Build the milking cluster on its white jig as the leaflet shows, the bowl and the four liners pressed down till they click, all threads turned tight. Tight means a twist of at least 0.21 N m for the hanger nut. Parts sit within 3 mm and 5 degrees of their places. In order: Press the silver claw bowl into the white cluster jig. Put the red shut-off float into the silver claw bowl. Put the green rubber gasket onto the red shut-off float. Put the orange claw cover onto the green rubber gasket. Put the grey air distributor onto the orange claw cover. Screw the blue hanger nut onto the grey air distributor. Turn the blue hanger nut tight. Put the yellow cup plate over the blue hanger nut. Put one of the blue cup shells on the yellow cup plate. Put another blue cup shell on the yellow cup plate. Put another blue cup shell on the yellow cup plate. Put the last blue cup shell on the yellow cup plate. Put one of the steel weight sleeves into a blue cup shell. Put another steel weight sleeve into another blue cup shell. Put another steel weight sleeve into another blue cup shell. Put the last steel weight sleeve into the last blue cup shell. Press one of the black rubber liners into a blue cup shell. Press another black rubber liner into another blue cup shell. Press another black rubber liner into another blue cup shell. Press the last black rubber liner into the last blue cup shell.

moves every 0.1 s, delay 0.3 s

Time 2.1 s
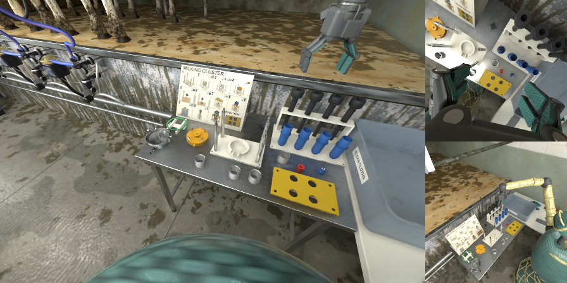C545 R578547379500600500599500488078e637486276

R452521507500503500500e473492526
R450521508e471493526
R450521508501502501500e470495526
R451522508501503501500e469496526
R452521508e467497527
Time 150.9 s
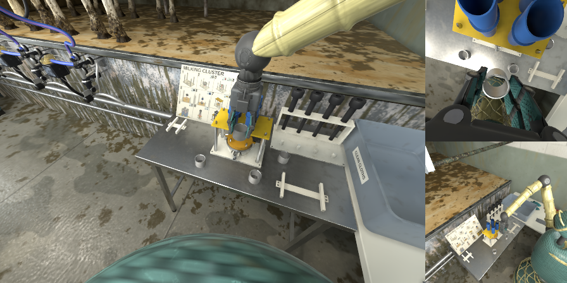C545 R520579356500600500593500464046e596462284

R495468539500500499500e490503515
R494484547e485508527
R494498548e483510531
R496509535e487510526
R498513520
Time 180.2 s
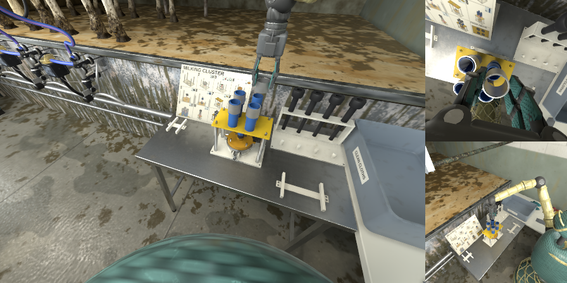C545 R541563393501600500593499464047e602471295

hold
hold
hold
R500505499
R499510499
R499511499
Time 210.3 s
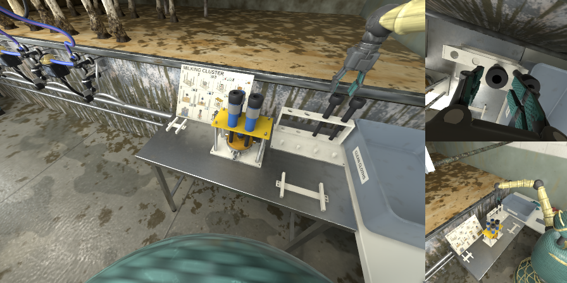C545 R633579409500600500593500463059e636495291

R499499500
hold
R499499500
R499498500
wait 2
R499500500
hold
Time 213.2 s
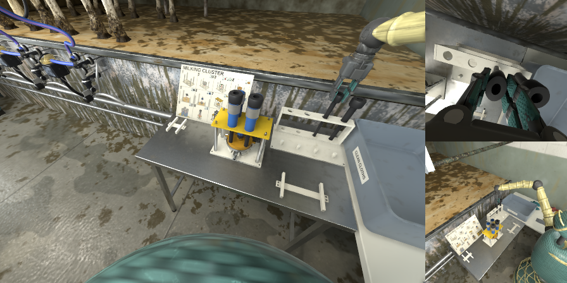C545 R634584409500600500593500463033e637497292

R500448500e491486495
R499444500e489485496
R490447499e487484497
R475455498e484483497
R461463497e482481497
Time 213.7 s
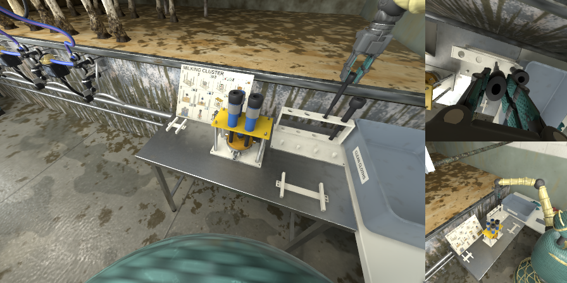C545 R634559409499600500593501463033e633490289

R453469496e480481497
R450473495e480481497
R449474495e479483498
R449475495e479483499
R449477495e478484499
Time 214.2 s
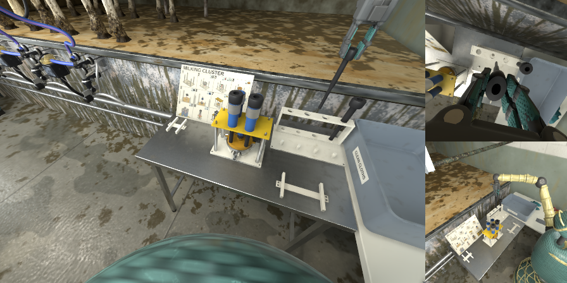C545 R614540408500600500593500464033e623480287

R449477495500500500500e477484500
R449477495e476486500
R449477495e475486501
R448478495e474487502
R448479495e474487502
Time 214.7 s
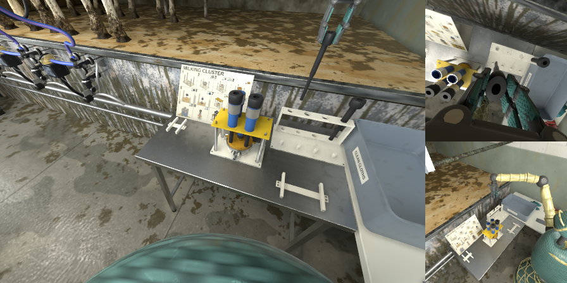C545 R587527405500600500593500463033e611471287

R448479495e473488502
R448479495e472489503
R447480495e470490503
R447483495e470491503
R447485495e470492504
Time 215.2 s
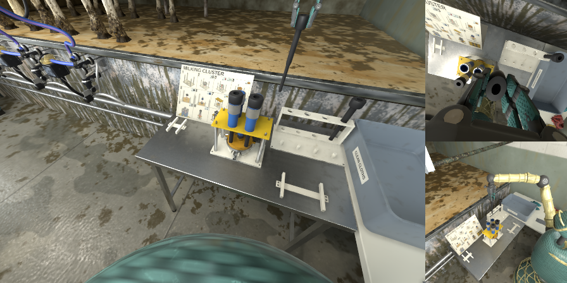C545 R559516403500600500593500464033e596464288

R447490495e471493505
R448497495e472495505
R458505496
R474512498
R490513499
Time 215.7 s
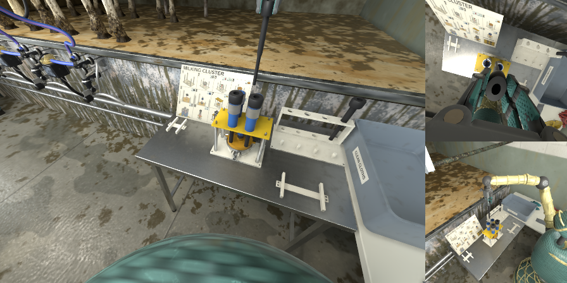C545 R531510401500600500593500463033e580460291

R498508499
hold
hold
hold
R500500500
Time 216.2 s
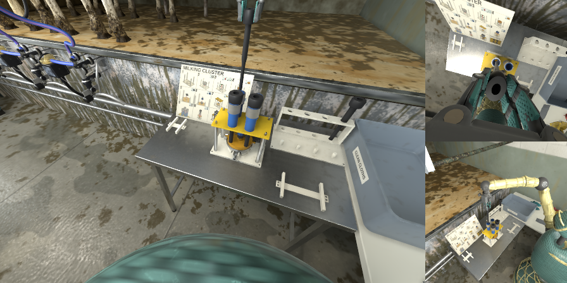C545 R524514400500600500593500464033e576460292

hold
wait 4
R501500500
hold
hold
hold
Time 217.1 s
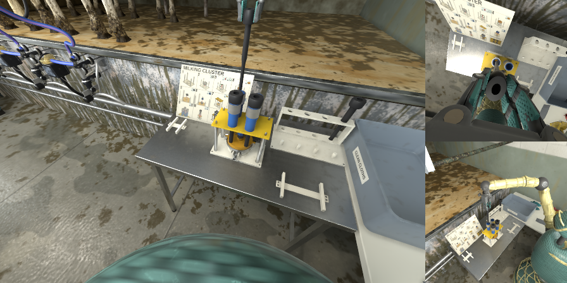C545 R524514400500600500593500464033e576460292

R500511499
R501524498
R501537499e508504504
R500543500e509506507
R500546500e507506508
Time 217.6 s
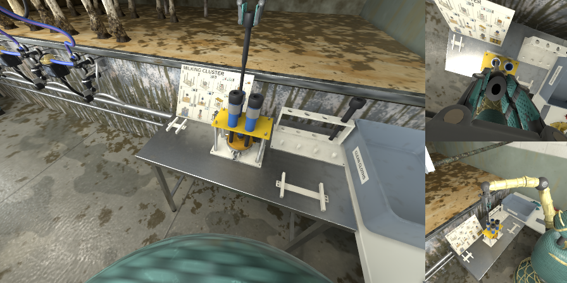C545 R524519400500600500593500464033e577460292

R500542499e505505507
R499534499e503505507
R499526500e502504506
R500525500e502504506
R500527499e501504506
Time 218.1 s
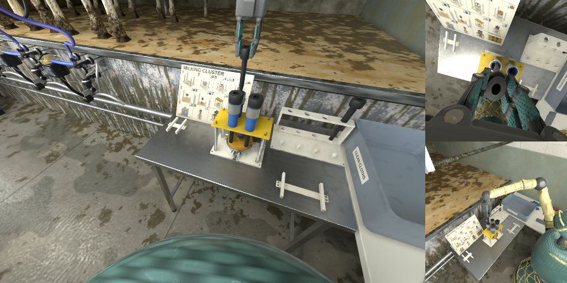C545 R524542400500600500593500464033e581463295

R499531499e501506508
R499535499
R500533500
R500526500
R500518499
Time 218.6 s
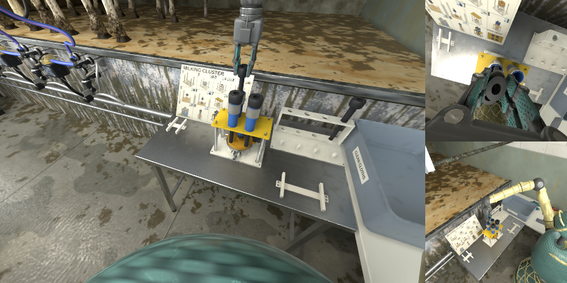C545 R524558400500600500593500464032e581466299

R499514499
R500511500
R500510500
R500510500e501504505
R500512500499500499490
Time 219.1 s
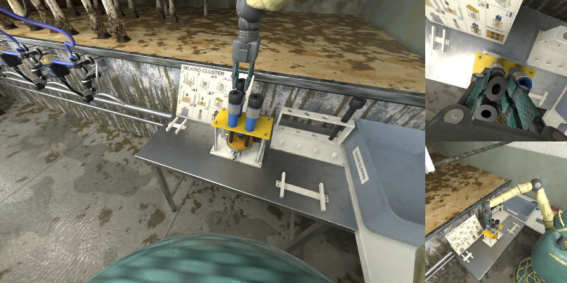C545 R524568400500600500593501463033e581468302

R501514500
R500509500
R500511498
R500514499
hold
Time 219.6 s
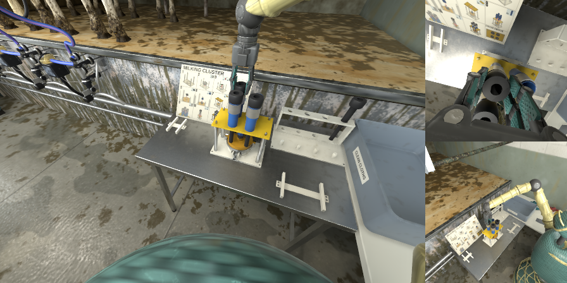C545 R524571400500600500593500463045e581469304

hold
R501510499
R501506499
R500502499
R500498499
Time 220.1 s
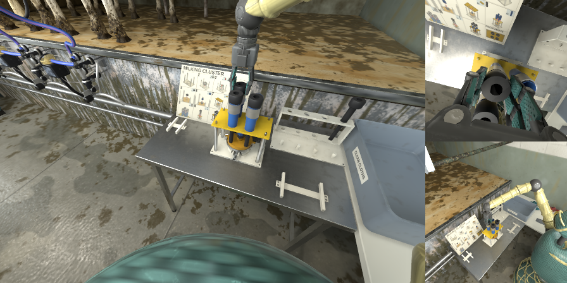C545 R524571400500600501593500463047e581469304

R500497499
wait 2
R500498499
hold
R500499499
hold
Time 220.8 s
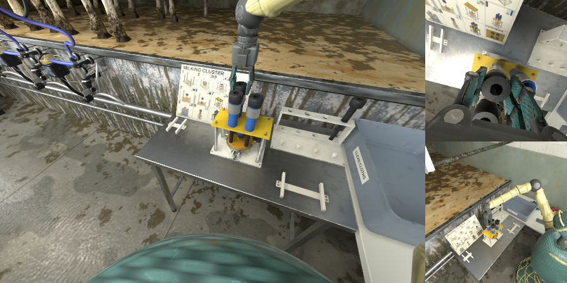C545 R524571400500600500593500463048e581468303

hold
R500499499500500500511
hold
R500499499
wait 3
R500489499
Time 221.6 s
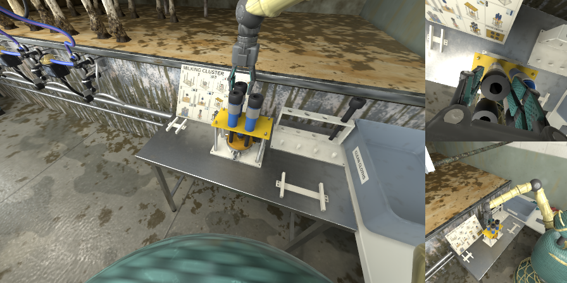C545 R524571400500600500593500463059e581468303

R502477500e504496494
R511466500e510495489
R523465501e516496486
R538476501e524499486
R550490501e530503488
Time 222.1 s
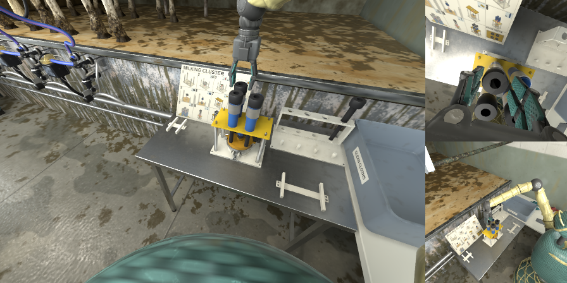C545 R526562400500600500593500463059e583467300

R556500502e532506490
R556505502e532508491
R555507501e531509492
R554508501e529509492
R555509501e528510493
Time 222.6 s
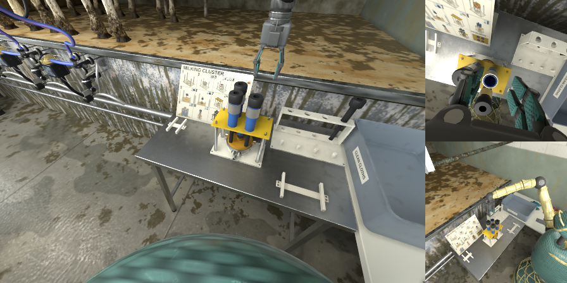C545 R552557400500600500593501463059e598468293

R554510501e528512493
R554512502e527513494
R554512502e526513494
R553512502e525514495
R554513501e524515495
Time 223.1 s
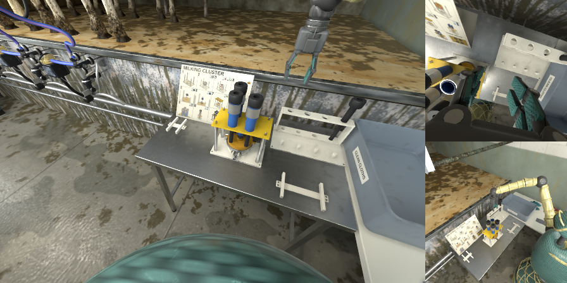C545 R581562401499600500593501463059e614475289

R553513501e523515495
R554512501e522515496
R553512501e521516497
R553512502e520517498
R554512502e519517499
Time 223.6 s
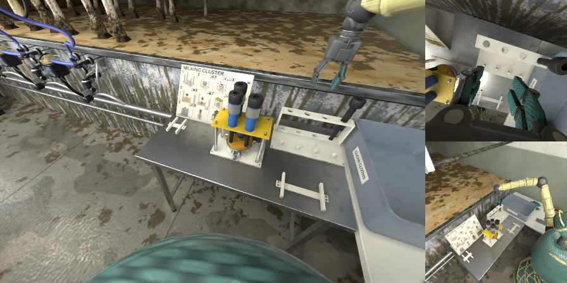C545 R611569401499600500593501463059e628483285

R553512501e518517499
R552512501500500499500e517517500
R548511502e515517501
R537509501
R525506500
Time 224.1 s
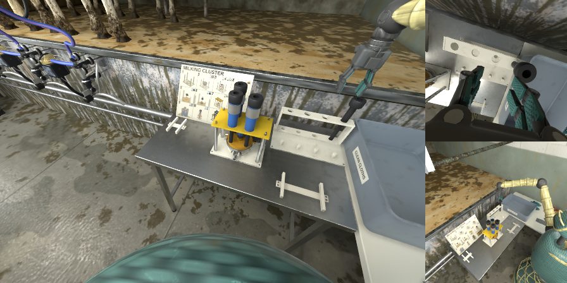C545 R640576402499600500593501463059e638492284

R512501500
R503499500
hold
R499500500
hold
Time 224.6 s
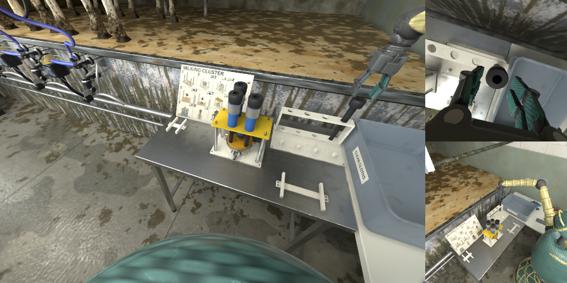C545 R652578402500600500593500463059e642496284

hold
R499499500
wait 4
R498499500
hold
hold
hold
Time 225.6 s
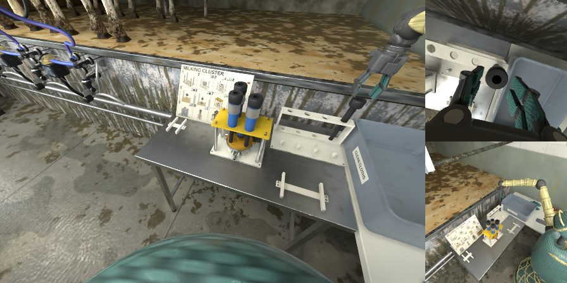C545 R652579402500600500593500463059e641496284

R500505499
R501512499
R500519499
R500521500
R499518500e505508503
R499512500
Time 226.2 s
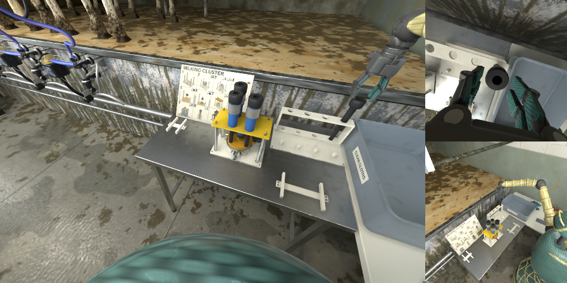C545 R652582402500600500593500463059e642498285

R499506499
hold
hold
hold
R500500500500499500467
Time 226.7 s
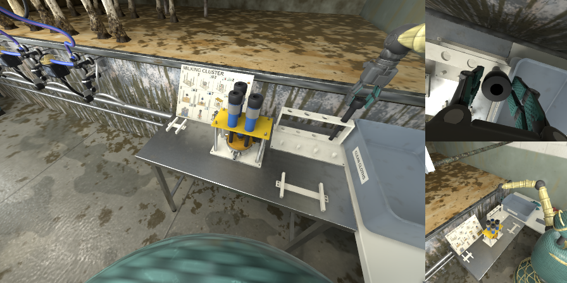C545 R652590402500600500593500463059e643500286

hold
R499499500
hold
R499498500
R499490500
R499479500
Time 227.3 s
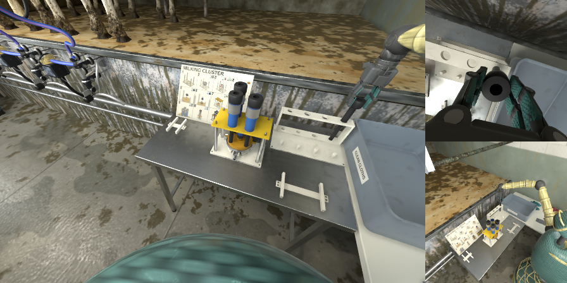C545 R652589402500600500593500464041e643500286

R499469499
R499464499
R499457500500501500490e494490495
R500451501e493489496
R499446500e490486497
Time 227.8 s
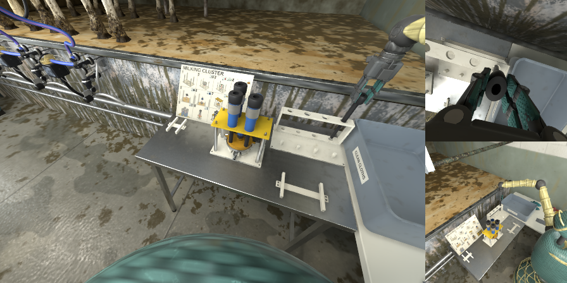C545 R652580402500600500593500464033e641496284

R496445499e488485498
R484450499e486484498
R471458498e484481497
R458467496e483480495
R451474495e483481495
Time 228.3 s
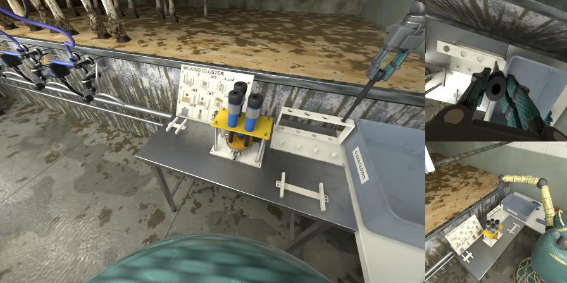C545 R651553402500600500593500463033e636489282

R448478495e482482496
R448480496e482482497
R448482496e481483497
R447481495e480483498
R447481495e479484499
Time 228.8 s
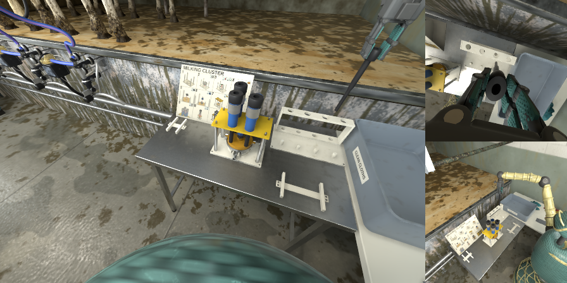C545 R628538400500600500593500464033e626478279

R447481495e479485499
R447482495e478486500
R447482495e477486501
R448481495e475486501
R447480495e474486501
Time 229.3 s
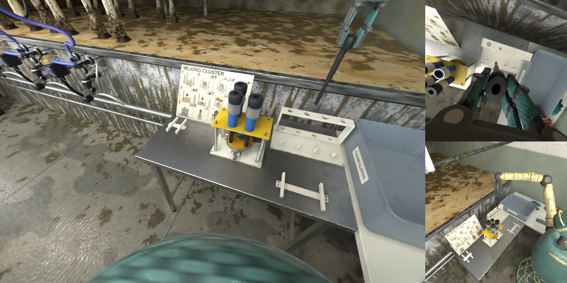C545 R599528398500600500593500464033e615469278

R447481496e474487502
R447482496e473488503
R448482496e472489503
R447482495e472490503
R448486495e472491503
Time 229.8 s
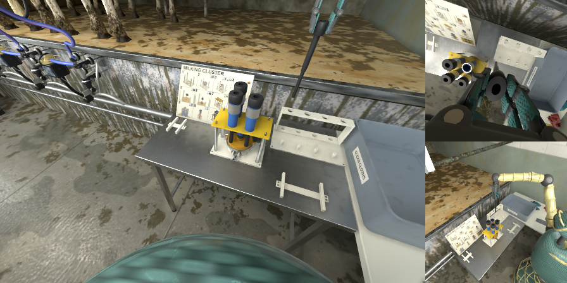C545 R571519396500600500593500464033e601462279

R452491495e474492503
R465500497e482495503
R479507498e491498503
R491507499e498500502
R497503500
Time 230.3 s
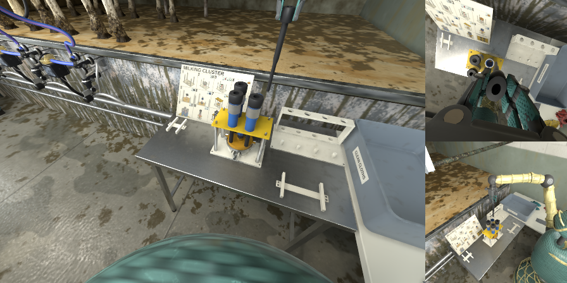C545 R544512394500600500593500464033e587457281

hold
hold
hold
hold
hold
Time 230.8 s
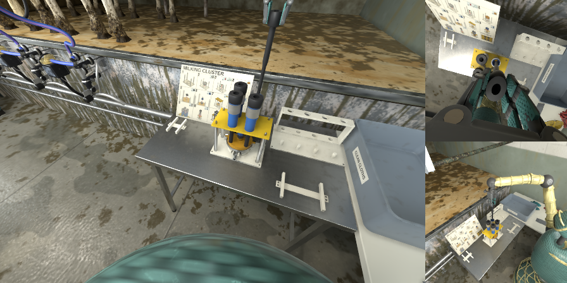C545 R540514393500600500593500464033e586458282

R500511500
R500524500
R500537500
R500543500e507506506
R499545499e508507508
R499543499e506506508
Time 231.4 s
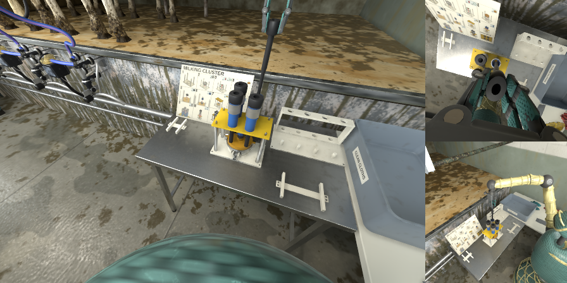C545 R541524393500600500593500464033e587458282

R499533499
R500526499
R500524500500500500490
R500528500
R500533500e503506510
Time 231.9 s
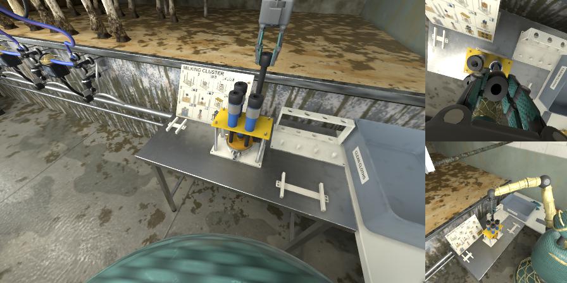C545 R541544393500600500593500464038e590461286

R499535499e503507511
R499531500e502506510
R500526500e500505509
R500518500e500504506
R500514499
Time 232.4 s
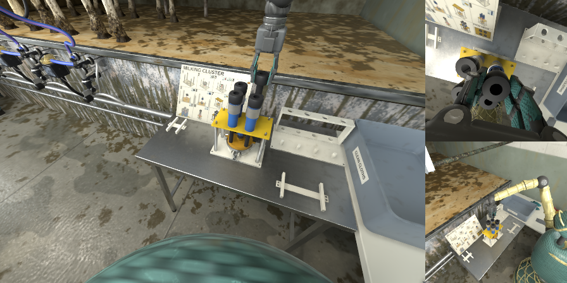C545 R540562393500600500593500464046e590464291

R499510499
R499509499
R499508500
R500507500
R500507500
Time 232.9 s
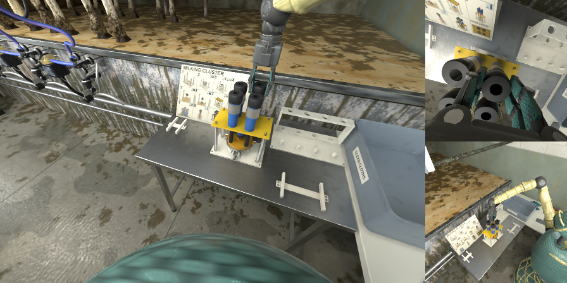C545 R541569393500600500593500464048e590465294

R500508499
R499512500
R500514500
R500515500
R500514500
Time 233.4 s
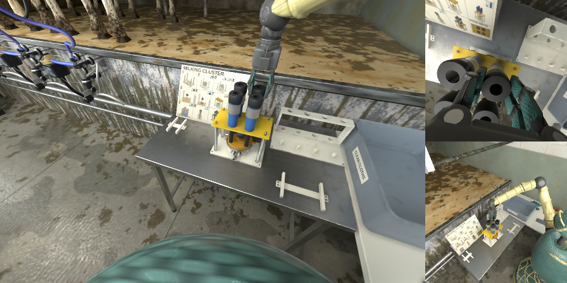C545 R541571394500600501593500464048e590466295

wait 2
R500510500
R500505500
R500501500
R499498499e503501500
R499497499
